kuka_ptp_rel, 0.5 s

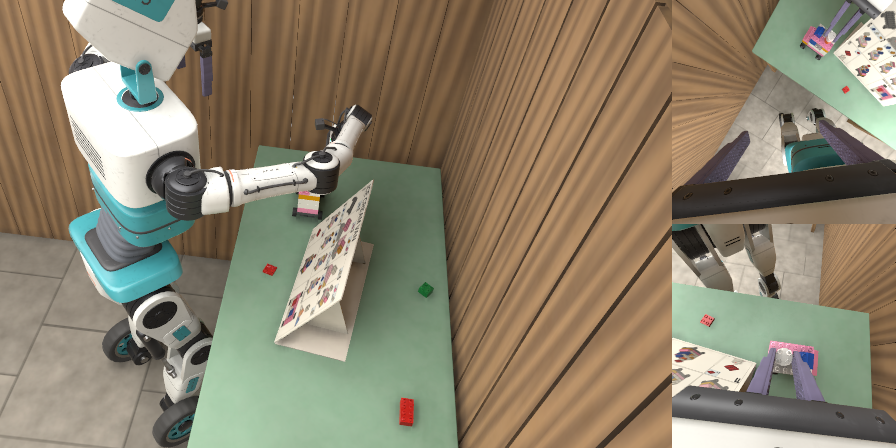R joints 86 18 -99 54 -63 86 -105, 522 -88 897, -30 27 -91, 66 75 0, 30. L joints 112 35 -60 118 -51 115 -82, 271 137 1196, 0 0 -100, 0 -100 0, 128. Torso joints 382. Base. Camera -361 -1124 2182, 47 49 -74, 79 -61 11

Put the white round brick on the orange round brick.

R: PTP_REL {A1 0.25, A2 0.21, A3 0.17, A4 0.26, A5 0.00, A6 0.25, A7 0.16}
R: GRIP(0.5)
L: PTP_REL {A1 0.09, A2 -0.04, A3 0.03, A4 -0.04, A5 0.08, A6 0.03, A7 0.05}
